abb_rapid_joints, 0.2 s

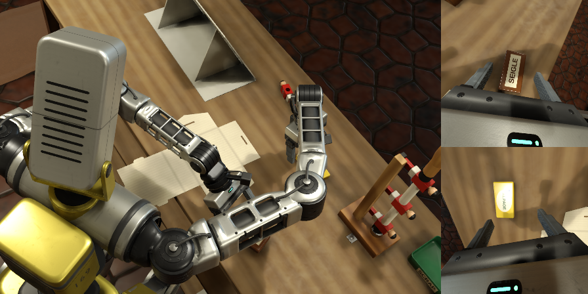R joints 95 35 -102 63 -92 87 -45, 573 -303 99, 2 -19 -98, -95 30 -8, 92. L joints 76 -8 -95 87 76 -42 1, 312 -268 65, -6 -69 -72, -100 9 0, 87. Torso joints 322. Base. Camera -257 -406 1284, 50 21 -84, 52 -85 10
T_ROB_R: MoveAbsJ [94.8,35.0,-101.9,62.8,-92.4,87.5,-44.6], vmax, fine, tool0;
T_ROB_R: g_MoveTo 92.0;
T_ROB_L: MoveAbsJ [75.6,-7.6,-95.3,86.7,75.5,-42.2,0.5], vmax, fine, tool0;
T_ROB_L: g_MoveTo 87.0;
Set_torso [322.3];
Set_base [0.0,0.0,0.0];

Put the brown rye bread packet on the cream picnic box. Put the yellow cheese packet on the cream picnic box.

T_ROB_R: MoveAbsJ [92.4,32.5,-102.3,53.3,-92.7,86.2,-42.1], vmax, fine, tool0;
T_ROB_R: g_MoveTo 88.0;
T_ROB_L: MoveAbsJ [75.6,-7.6,-95.3,86.7,75.6,-42.2,0.5], vmax, fine, tool0;
